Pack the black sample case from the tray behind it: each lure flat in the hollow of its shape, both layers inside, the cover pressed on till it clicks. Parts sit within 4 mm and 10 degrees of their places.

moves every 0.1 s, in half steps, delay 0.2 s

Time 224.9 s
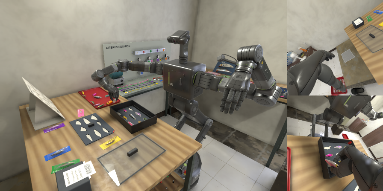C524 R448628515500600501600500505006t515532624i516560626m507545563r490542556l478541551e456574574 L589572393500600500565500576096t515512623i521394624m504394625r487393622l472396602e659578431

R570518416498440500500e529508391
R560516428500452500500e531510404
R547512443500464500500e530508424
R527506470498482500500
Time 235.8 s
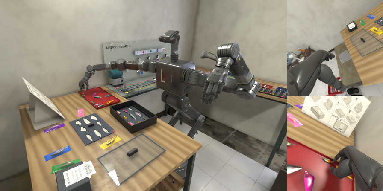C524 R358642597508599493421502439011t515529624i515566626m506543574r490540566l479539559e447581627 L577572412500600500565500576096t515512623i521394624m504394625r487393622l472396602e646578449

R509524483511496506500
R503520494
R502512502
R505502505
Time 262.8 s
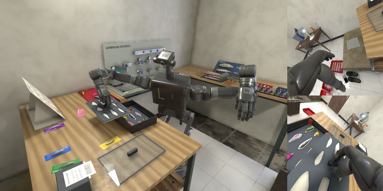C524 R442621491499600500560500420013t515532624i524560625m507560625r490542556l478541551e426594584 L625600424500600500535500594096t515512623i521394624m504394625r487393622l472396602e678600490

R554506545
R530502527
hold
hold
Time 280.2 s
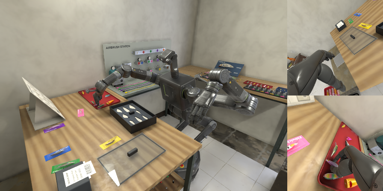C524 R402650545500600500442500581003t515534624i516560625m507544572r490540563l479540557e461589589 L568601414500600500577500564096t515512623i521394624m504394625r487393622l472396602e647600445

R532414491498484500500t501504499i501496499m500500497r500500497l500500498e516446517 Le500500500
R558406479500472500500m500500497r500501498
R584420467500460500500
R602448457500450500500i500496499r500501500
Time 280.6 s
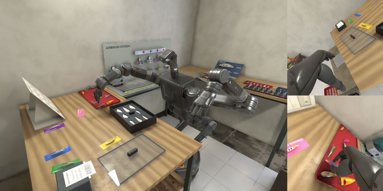C524 R407635542500600500434500575003t515534624i516560626m507544568r490540560l479540554e464580592 L569600414500600500577500564096t515512623i521394624m504394625r487393622l472396602e647600445

R608468454500444500500e517462535
R610484455500442500500t500505498i500495498e516468527
R612492455500438498500t501506498i501494498e515472521
R610498455500438498500t501505499
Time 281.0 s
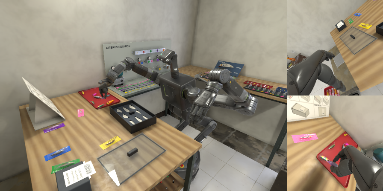C524 R425628534499600500413499550003t515534624i515560626m507544567r490541560l479540554e467571599 L569600414500600500577500564096t515512623i521394624m504394625r487393622l472396602e647600445

R608498454498436498500t501506499m500500499r499501499l500501499
R608502454498438498500t501507498i501493498
R608502456498438500500t501508498m500501498r500501498l500501499
R610504455500438500500i501492498m500501498r500501498l500501498e506490487
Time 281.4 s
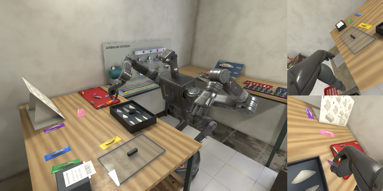C524 R450628523500600500400500504003t515534624i516560625m507544566r490542559l478541553e469569601 L569600414500600500577500564096t515512623i521394624m504394625r487393622l472396602e647600445

R613506453500440500500m500501498r500501498e508490477
R615508451500444498500t500507498i501493498e508492465
R615512451498450498500t500508497i501492497m500500499e507498455
R606514456498458498500r500500499e510496449
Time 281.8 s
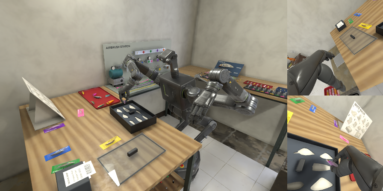C524 R469629515499600500405499468004t515534624i516560625m507545564r490543557l478542551e470567597 L569600414500600500577500564096t515512623i521394624m504394625r487393622l472396602e647600445

R586514465498470500500t501507498i501493498e512496451
R558508479500482500500i501494499
R528504492500492498500t501504499i501497499m500499501r500500501l501499501
R508500499m500499503r500499503l501499502
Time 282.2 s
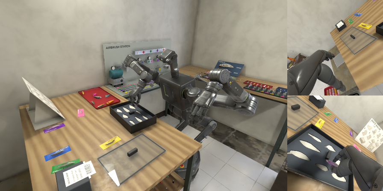C524 R489632506499600500417499444004t515534624i516560625m507545564r490543556l478542551e472566588 L569601414500600500577500564096t515512623i521394624m504394625r487393622l472396602e647600445

Rl501499503
R499498504498500500500m500500503r500499502
hold
hold
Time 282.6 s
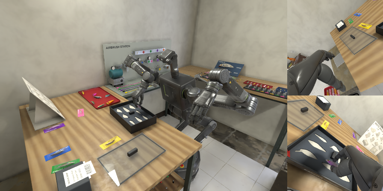C524 R491633505500600500418500442003t515534624i516561625m507544567r490542559l479541554e472566587 L568601414500600500577500564096t515512623i521394624m504394625r487393622l472396602e647600445

hold
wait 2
R497512504
R495528503502502500500
R497538504
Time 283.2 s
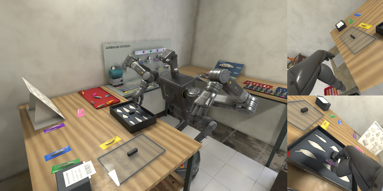C524 R491633505500600499418500442003t515534624i516561625m507544568r490541560l479541554e472567587 L569600414500600500577500564096t515512623i521394624m504394625r487393622l472396602e647600445

R500534502
R502526502
R502516502t500502500r500500501
R502508502t500501500i500499500r500500501
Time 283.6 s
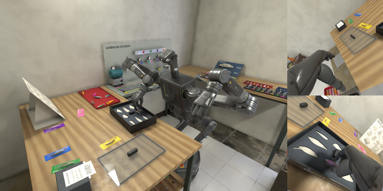C524 R490641505500600501418501443003t515534624i516561625m507544568r490541560l479541554e470570585 L569601414500600500577500564096t515512623i521394624m504394625r487393622l472396602e647600445

R502506502t500499500i500501500r500500499
Ri500502500r500500499
Rt500498500i500502500
R503496507t500499500
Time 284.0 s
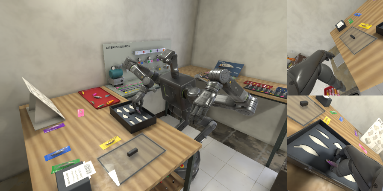C524 R490642505500600500418500443006t515533624i516562625m507544568r490541560l479541554e470571584 L569600414500600500577500564096t515512623i521394624m504394625r487393622l472396602e647600445

hold
R498496502t500499500m500500501r500500501l500500501
R491498494i499500500m500499503r500500502l500499502
Rt500498500m500499504r500500503l500498503
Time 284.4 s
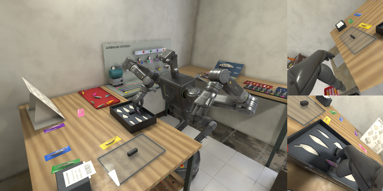C524 R491642506500600500418500443007t515532624i516563625m507544568r490541560l479541554e470571585 L569600414500600500577500564096t515512623i521394624m504394625r487393622l472396602e647600445

Ri499501500r499500503
Rm499500502l500500502
Rm499500502r500500502
Rr500500502l501500502
R497484504m500500502e507486505
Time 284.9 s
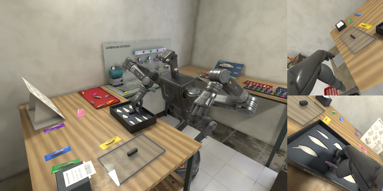C524 R490642505500600501418500443009t515530624i515564625m506543573r490541564l478539558e470571584 L569600414500600500577500564096t515512623i521394624m504394625r487393622l472396602e647600445

R493462509r500499501
R472448526500498500500r500499501
R437450553500492500500
R409464577498486500500t500494500i500505500
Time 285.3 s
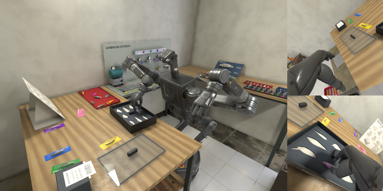C524 R487636506500600501418500442009t515530624i515564626m506543574r490540566l479539560e470568589 L569601414500600500577500564096t515512623i521394624m504394625r487393622l472396602e647600445

R397478587498482500500t500490500i500510500e480536639
R397490589500480500500t500491500e491542636
R398494585500478502500
R395498587500476502500
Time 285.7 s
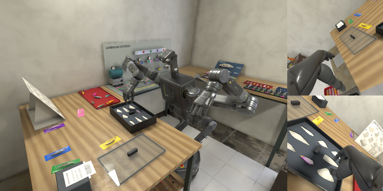C524 R468631522500600500425500434022t515522624i515573626m506543574r490540566l479539560e467575616 L568600415500600500577500564096t515512623i521394624m504394625r487393622l472396602e647600445

R395500589500474500500
R397500589502472500500e518554592
R395498587500472502500e521546574
R395498587500472502500e519540558
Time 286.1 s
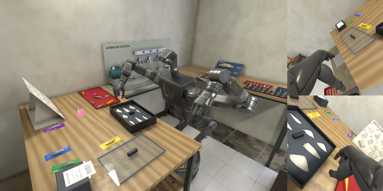C524 R445631542500600500440500420024t515520624i515574626m506543574r490540566l479539560e469587638 L568600414500600500577500564096t515512623i521394624m504394625r487393622l472396602e647600445

R397502587500472500500e515538545
R395504589500472500500
R395508587500472502500
R395512587502474502500
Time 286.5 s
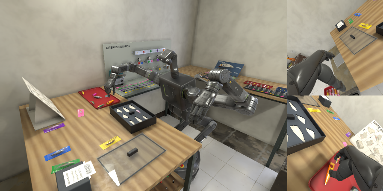C524 R426632557501600499454500411024t515520624i515574626m506543574r490540566l479539560e472595647 L568600414500600500577500564096t515512623i521394624m504394625r487393622l472396602e647600445

R395514587502474502500
R398518585500478502500e482510475
R398522585500480502500e474506459
R406522580500484502500
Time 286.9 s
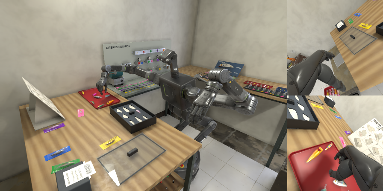C524 R406635574501600499469500405024t515520624i515574626m506543574r490540566l479539560e469599645 L568600415500600500577500564096t515512623i521394624m504394625r487393622l472396602e647600445

R423520565502488502500
R446512544502492502500
R474504522
hold
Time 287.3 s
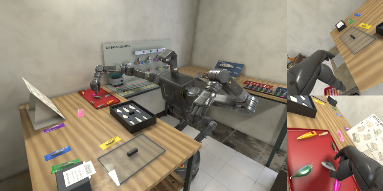C524 R390639587501600499478499402024t515520624i515574626m506543574r490540566l479539560e464601635 L568600415500600500577500564096t515512623i521394624m504394625r487393622l472396602e647600445

R502496502
hold
hold
hold
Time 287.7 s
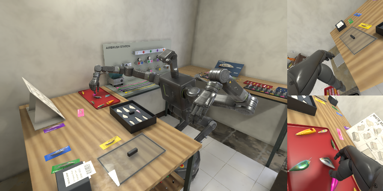C524 R389640588500600500479500402024t515520624i515574626m506543574r490540566l479539560e463601634 L568600415500600500577500564096t515512623i521394624m504394625r487393622l472396602e647600445

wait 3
R510510487500502500500
R520524475500504500500
R520536475500504500500
R513538484
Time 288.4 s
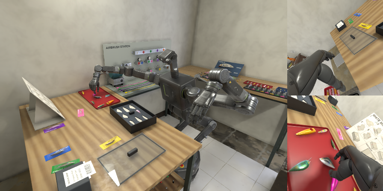C524 R390641586500600500478500402024t515520624i515574626m506543574r490540566l479539560e464602636 L568600415500600500577500564096t515512623i521394624m504394625r487393622l472396602e647600445

R507534493
R503524496t500503500i500497500
R502514500t500505500i500494500
R502506502
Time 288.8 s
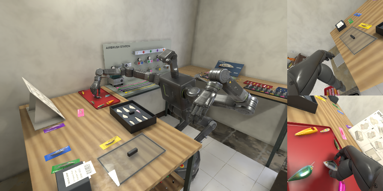C524 R392649583500600500476500403023t515520624i515574626m506543574r490540566l479539560e465605638 L568600415500600500577500564096t515512623i521394624m504394625r487393622l472396602e647600445

R502502502t500504500i500494500
Rt500501500i500497499
Rt501505499i501493498m500500498r500500499l500500499
Rt501508498i501491498m500500497r500500497l500500497
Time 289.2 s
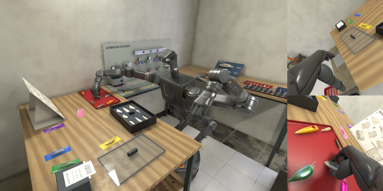C524 R392650583500600500476500403018t515524624i515570626m506543574r490540566l479539560e465605638 L568600415500600500577500564096t515512623i521394624m504394625r487393622l472396602e647600445

Rm500500497l501500497
Rm500500497r500500497
R502496502m500500497r500500497l501501497
R502482502m500500497e504486501
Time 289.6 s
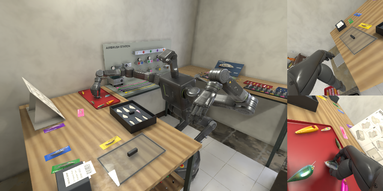C524 R392650583500600500476500403017t515524624i515569625m506543571r490540563l479539557e465605638 L568600415500600500577500564096t515512623i521394624m504394625r487393622l472396602e647600445

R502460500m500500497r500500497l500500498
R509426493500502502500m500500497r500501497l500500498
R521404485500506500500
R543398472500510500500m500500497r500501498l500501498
